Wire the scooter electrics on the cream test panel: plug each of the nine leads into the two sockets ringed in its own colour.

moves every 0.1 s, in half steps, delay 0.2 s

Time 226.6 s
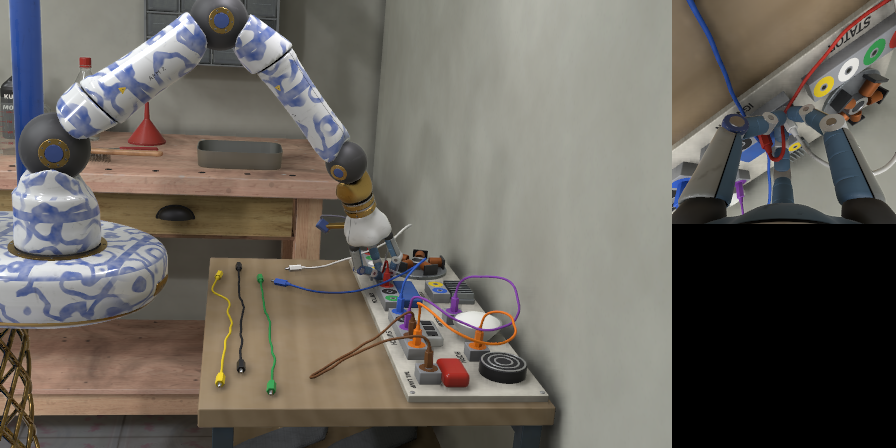C516 R528631630533590528573457553004t500493643i511506646m489502644e451517604

Rt500486505i506504501m493509503
Rt500486505m495508502
Rt500485505i501501500m498502500
Rt500482506i501501500m499500500
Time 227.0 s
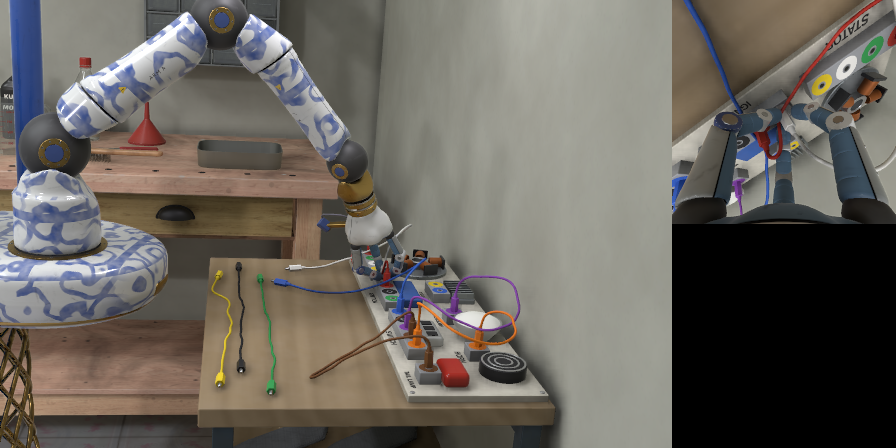C516 R528630631533590528573457553018t500488643i517510647m483510647e451517604

R498500499t500481506
R498494499t500478506i503501500m498501500
R497482498t500473505i507504500m494504500
R493470496t500474503i507504500m493504500
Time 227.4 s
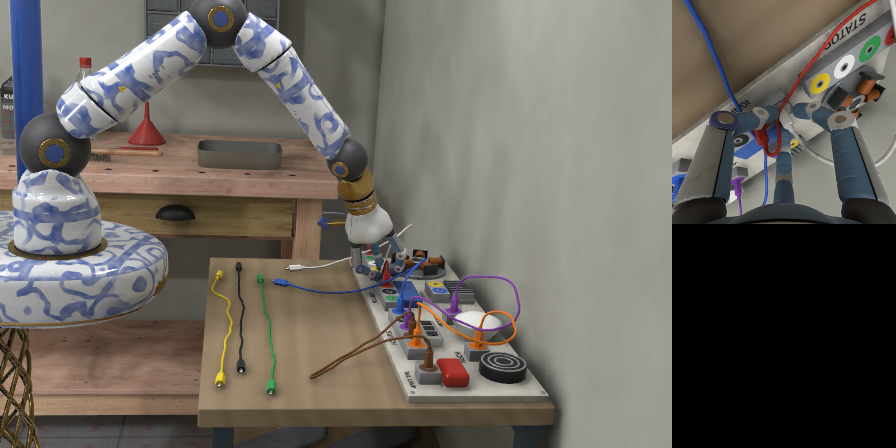C516 R528629631533590528573456553025t500480645i518510647m482511647e450516604

R484458488t500487501
R475450480t500507498
R466442474t500513498
R463434472t500511498
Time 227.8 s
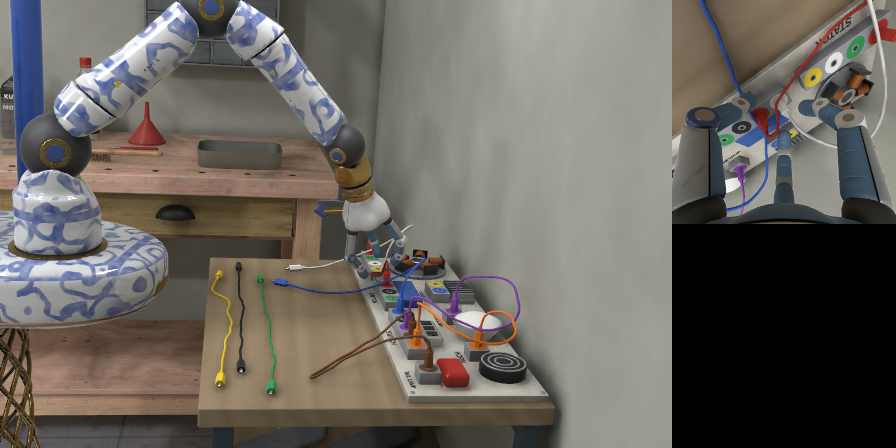C516 R525620628533590528573457553049t500459648i525514647m475514647e445510603

R466420474t500506499
R472408480
R475400494499502502500
R475402506499504502500t500502500i497499500m503498500
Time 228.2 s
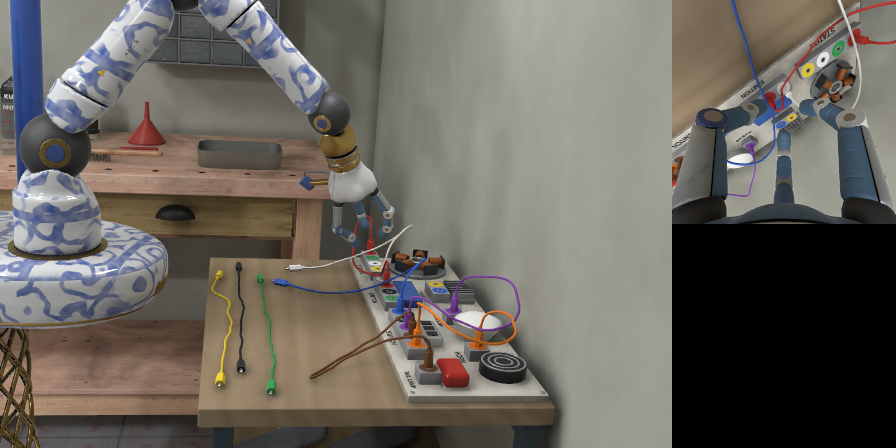C516 R518604623533590528573456553042t500471647i525514647m475515647e432500599

R473416525498506503500t500508500i495498500m505497500
R466442543497508505500t500510500i495497500
R458478561496508507500t500505500i496497500m505497500
R451512571495508508500t500504500i496497500m505497500
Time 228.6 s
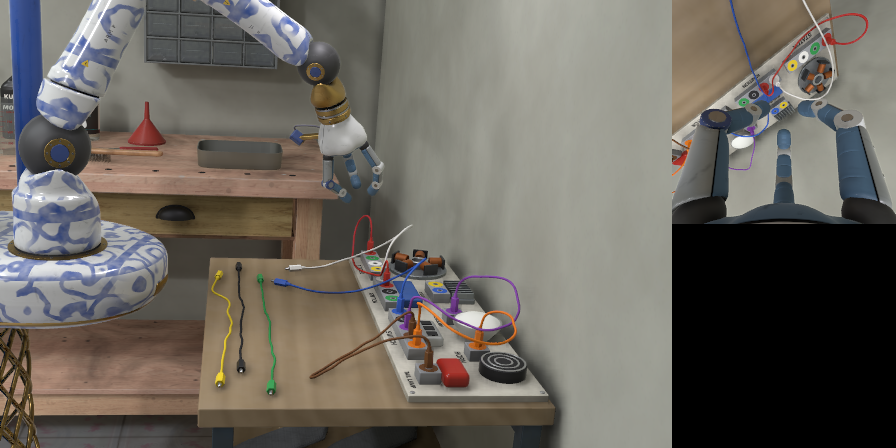C516 R511586628533591525576459550032t500477647i521513647m478512647e419493600

R449538574493508515500t500504499i495497498m506496498
R450554573491506518500t500513495i484491492m516491492
R459566562489506521500t500503499i496498498m504498498
R466578552486508527500t500497502i502501502m497502502e534540570
